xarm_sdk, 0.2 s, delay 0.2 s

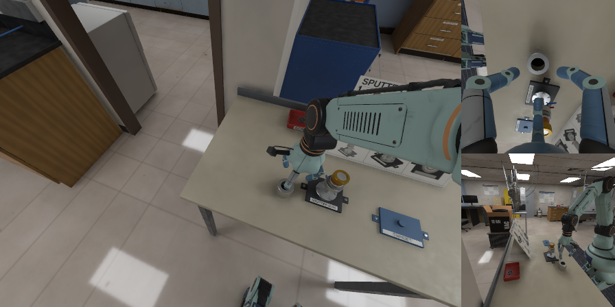R 363 228 123, 0 0 -100, 100 -8 0, 70, tips 0 -43 146, 37 21 147, -37 21 146. Base. Camera 34 249 638, 47 30 -83, 54 -84 0
arm.set_servo_cartesian([363.4, 228.4, 123.5, 179.9, 0.2, 85.2])
arm.set_gripper_position(418)
arm.move_thumb(0.0, -42.5, 146.0)
arm.move_index(37.4, 21.2, 146.6)
arm.move_middle(-37.4, 21.5, 146.1)
base.move(0.0, 0.0, 0.0)

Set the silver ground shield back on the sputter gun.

arm.set_servo_cartesian([358.5, 235.4, 84.1, 179.8, -0.1, 122.5])
arm.set_gripper_position(420)
arm.move_thumb(0.0, -42.6, 146.0)
arm.move_index(37.8, 21.4, 146.5)
arm.move_middle(-38.0, 22.4, 146.0)
base.move(-0.1, -0.1, 0.0)
